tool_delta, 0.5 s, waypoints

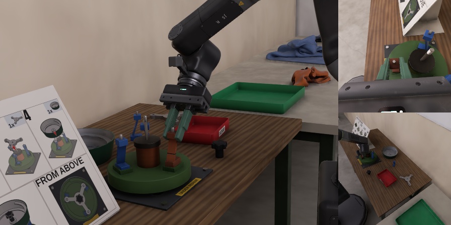R -9 339 1009, -36 71 -61, -86 0 51, 21. Base. Camera 465, -2 27 96, 100 6 0

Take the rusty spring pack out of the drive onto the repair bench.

R462520421483501517479 B500500500
